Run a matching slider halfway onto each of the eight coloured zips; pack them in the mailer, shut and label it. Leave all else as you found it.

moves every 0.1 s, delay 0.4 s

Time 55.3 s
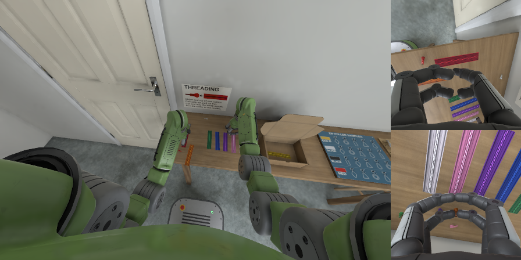C557 R559681366500600501404500472000t518492630i518505630m482509631r482491631e552624287 L482669352503596526529474592000t500500647i518489608m482489609r482511609e456633266

R477499492500463500500
R478499492500462500500
R478499492500462499500
R477499492501463499500
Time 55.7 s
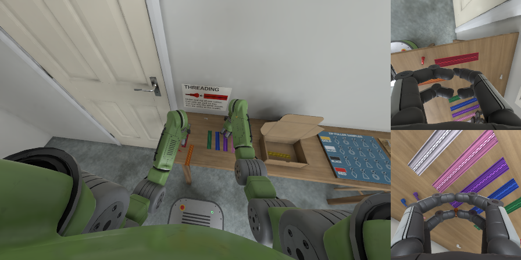C557 R549681362500600501435501424000t518492630i518505630m482509631r482491631e548625284 L482669352503596526529474592000t500500647i518489608m482489609r482511609e456633266

R477499492500463500500
R478499491500463499500
R478499492500462499500
R478500492500462499500
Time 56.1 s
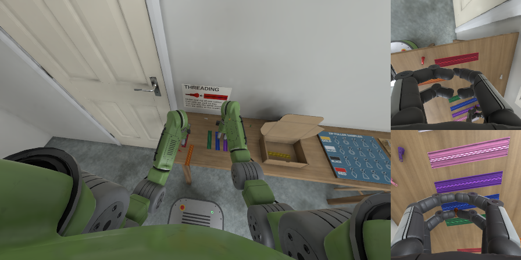C557 R539681359501600502487502401000t518492630i518505630m482509631r482491631e545625281 L482669352503596526529474592000t500500647i518489608m482489609r482511609e456633266

R478499492500463500500
R478499492500463500500
R478499492500463499500
R479498493500466499500
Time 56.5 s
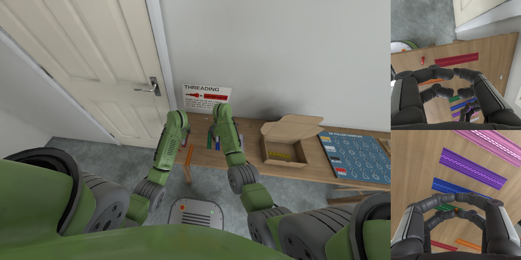C557 R529681356501600502543501410000t518492630i518505630m482509631r482491631e542624279 L482669352503596526529474592000t500500647i518489608m482489609r482511609e456633266

R482499494500470499500
R487499495500478500500
R493499496500487500500
R496499498501492500500
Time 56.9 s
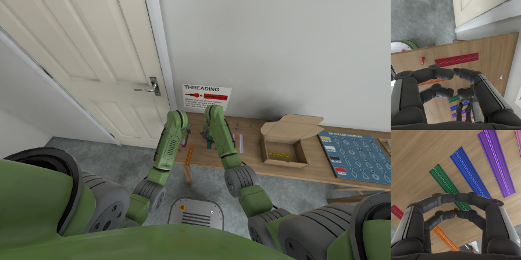C557 R519681353501600503585500447000t518492630i518505630m482509631r482491631e538623277 L482669352503596526529474592000t500500647i518489608m482489609r482511609e456633266

R497499498501494500500
R498499498500496500500
hold
hold
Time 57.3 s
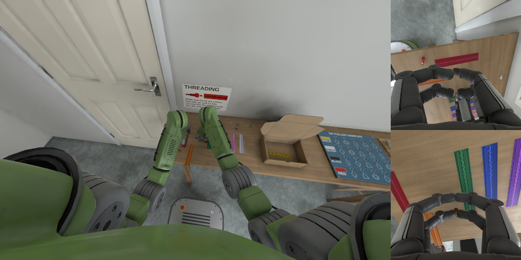C557 R514681351501600503597500475000t518492630i518505630m482509631r482491631e537623276 L482669352503596526529474592000t500500647i518489608m482489609r482511609e456633266

hold
hold
hold
B493505500
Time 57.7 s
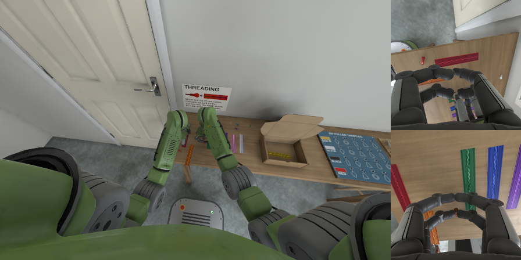C557 R513680351501600503598500479000t518492630i518505630m482509631r482491631e537623276 L482669352503596526529474592000t500500647i518489608m482489609r482511609e456633266

B481514500
B468522500
B460528501
B456531501
B457530501
B464525500
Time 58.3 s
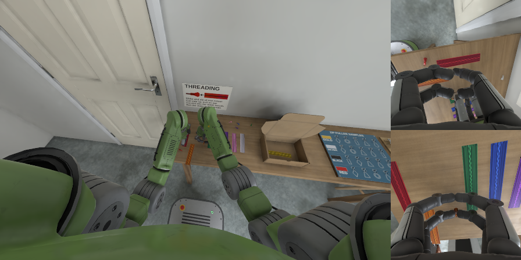C557 R512681350500600502598500478000t518492630i518505630m482509631r482491631e533622271 L481669350503597526529475592000t500500647i518489608m482489609r482511609e452633261

B475518500
B488508500
hold
hold
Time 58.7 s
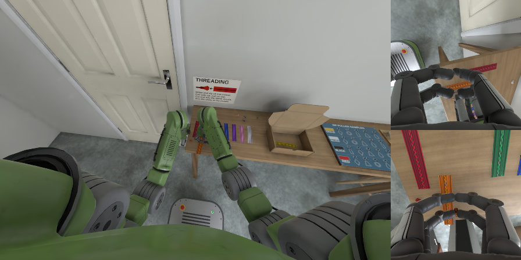C557 R514680352501600504598499479000t518492630i518505630m482509631r482491631e537623276 L483668353504596527529473592000t500500647i518489608m482489609r482511609e457633267

hold
hold
hold
R498498497
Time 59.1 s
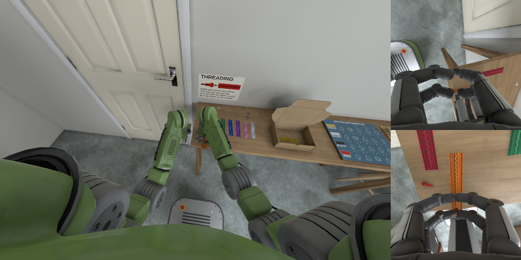C557 R514680352501600503598500478000t518492630i518505630m482509631r482491631e538623277 L483669353503596526529474592000t500500647i518489608m482489609r482511609e457633267

hold
hold
hold
hold
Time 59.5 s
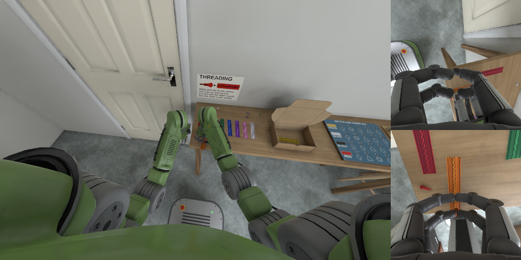C557 R513680351501600503598500479000t518492630i518505630m482509631r482491631e537623276 L482668352503596526529474592000t500500647i518489608m482489609r482511609e456633266

hold
R497500489
R495502479
R496508476
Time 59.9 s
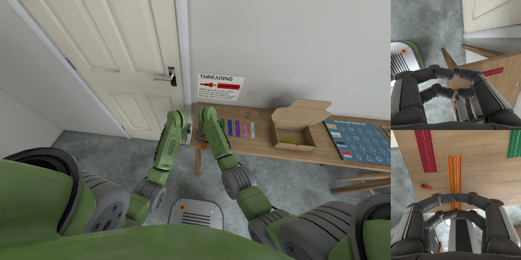C557 R513681351501600503598500479000t518492630i518505630m482509631r482491631e537623276 L482669352503597526529474592000t500500647i518489608m482489609r482511609e456633266

R496512479
R497512484
R498510490
R499508495
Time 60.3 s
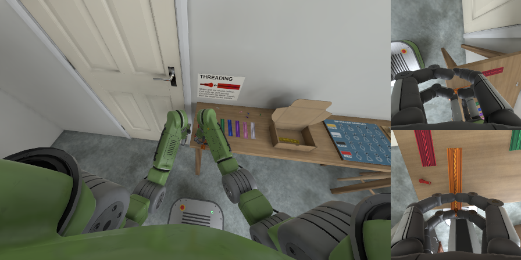C557 R512681346501600504598500479000t518492630i518505630m482509631r482491631e538625270 L482669352503596526529474592000t500500647i518489608m482489609r482511609e456633266

R500505499
R500502500
hold
hold
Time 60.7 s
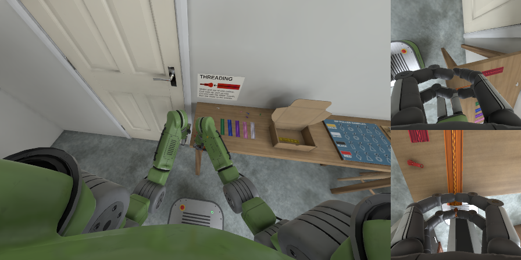C557 R511687340501600503598500479000t518492630i518505630m482509631r482491631e538628266 L482669352503596526529474592000t500500647i518489608m482489609r482511609e456633267

L500503490507501499500
L499507479514502498500
L498511468521504496500
L499514461527505495500
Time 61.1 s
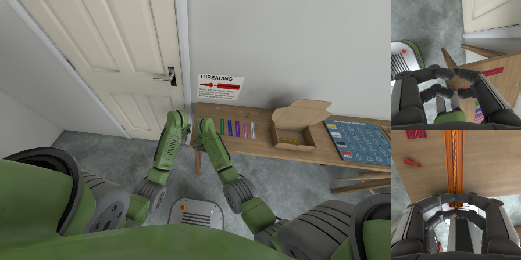C557 R511688340501600503598500478000t518492630i518505630m482509631r482491631e538628266 L482669352503596526529474592000t500500647i518489608m482489609r482511609e456633267

L505514459530504495500
L512513461530503494500
L523512466528503494500
L532512470525503494500
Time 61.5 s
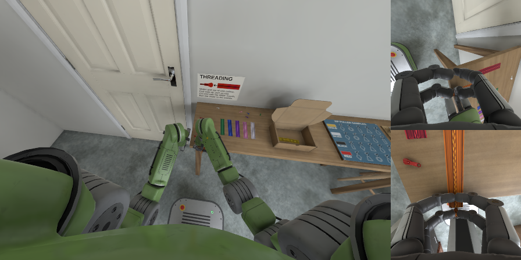C557 R511688340501600503598500479000t518492630i518505630m482509631r482491631e538628266 L481672343508587548531452582000t500500647i518489608m482489609r482512609e445638238

L537512472524504494500
L539511474524503494500
L534507479520502494500
L525503484514501496500
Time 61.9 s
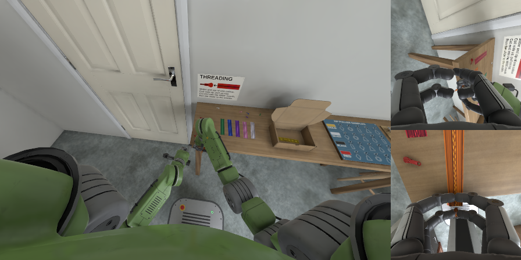C557 R511688341501600503598500479000t518492630i518505630m482509631r482491631e539628268 L488677329516559579529421554000t500500647i518489608m482489609r482512609e421634228

R501499498 L514501490508501498500
L506500496
hold
hold
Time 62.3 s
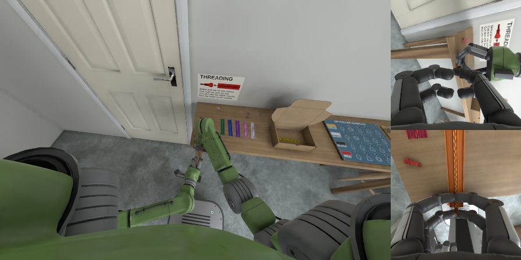C557 R511688340501600503598500479000t518492630i518505630m482509631r482491631e539628267 L503681318523530592523406525000t500500647i518489608m482489609r482512609e418638246

L500499499
hold
R501500500
R501500502501501501500
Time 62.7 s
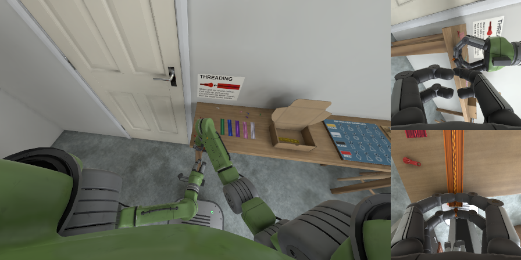C557 R511688340501600503598500479000t518492630i518505630m482509631r482491631e539628267 L506681317524526594522405520000t500500647i518489608m482489609r482512609e419639248

R500499503
R500499503500500500500
R501499503
R502499503
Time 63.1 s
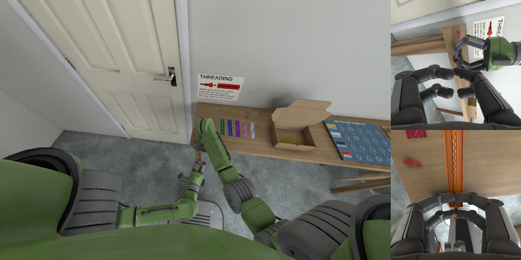C557 R511688341501600503598500478000t518492630i518505630m482509631r482491631e539628267 L506681317524526594522405521000t500500647i518489608m482489609r482512609e419639248

R501499502t500502498i500495497m500493496r500507496
hold
R500499497t500502499
R499499495
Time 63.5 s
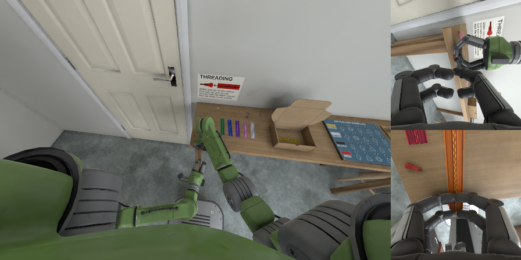C557 R511688342501600503598500478000t518492630i518505630m482509631r482491631e538627269 L506681317524526594522405521000t500500647i518489608m482489609r482512609e419639248

R499500496t500501500i500498499m500495498r500505498
hold
hold
R501497501i500498499 L502502509500499500500
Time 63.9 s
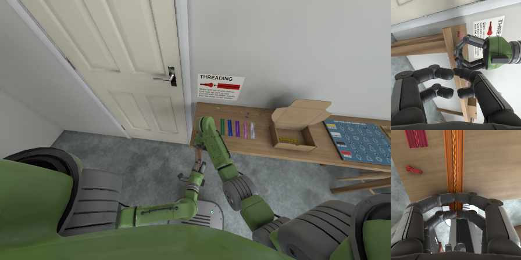C557 R511688342501600503598500478000t518492630i518505630m482509631r482491631e538627268 L506681317524526594522405521000t500500647i518489608m482489609r482512609e419639248

R502496504t500503499i500496498m500493496r500507496 L504504520500498500500
R503497509 L506505526500498500500
R503499512 L507506528500498500500
R503500510 L506505525
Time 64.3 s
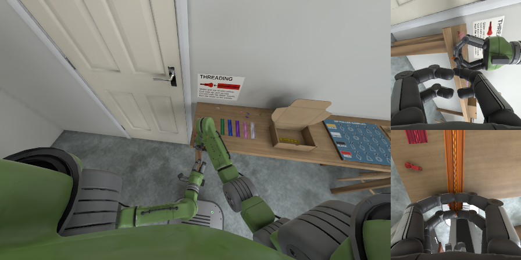C557 R511688342501600503598500478000t518492630i518505630m482509632r482491632e538627268 L506681317524526594522405521000t500500647i518489608m482489609r482512609e420639247

R502500506 L505503520500499500500
R501500502 L504501516
L503500513
Rt500500499i500499498m500496497r500504497 L502500508
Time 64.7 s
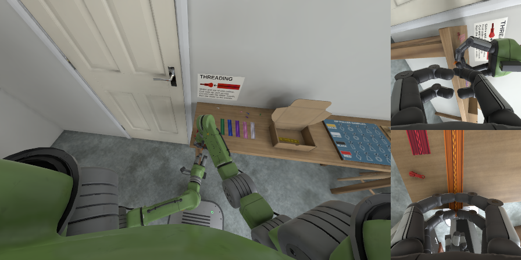C557 R512687346501600503598500478000t518493630i518505630m482509632r482491631e538626272 L508683330521526594521405522000t500500647i518489608m482489609r482512609e429642243

Rt500495500i500505500m500502499r500498499
Rt500492501i500510500m500506499r500494499
Ri500509501m500507500r500493500
hold
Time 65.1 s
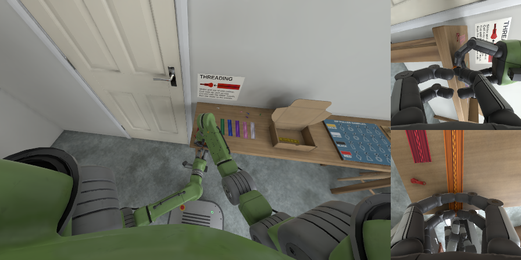C557 R512687348501600503598500478000t518493630i518505630m482509631r482491631e538626273 L510684337520526594521405522000t500500647i518489608m482489609r482512609e433643243

Rt500499500r500498500
hold
hold
hold
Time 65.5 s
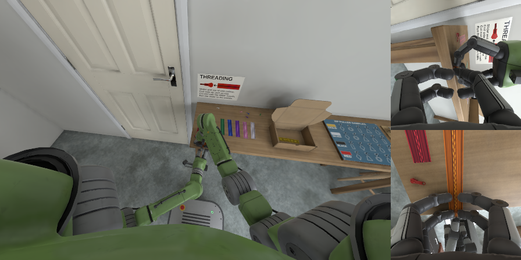C557 R512687347501600503598500478013t518485631i518514630m482515631r482485631e538626273 L510684337520526594521405522000t500500647i518489608m482489609r482512609e433643242

R500497500 L500499500
R500495500
R501496504 L501499501
R502499507 L501500502
R502502505 L501500502
R501505501 L501499501
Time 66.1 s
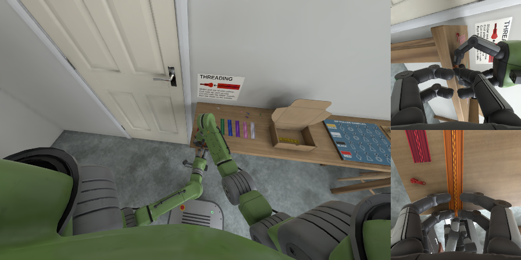C557 R512687348501600503598500478014t518485631i518515631m482516631r482485631e537626273 L510684337520526594521405522000t500500647i518489608m482489609r482512609e433643242

R500508499 L501499501
R500507499 L500499501
R500505498m500500501 L501500503
L501501505
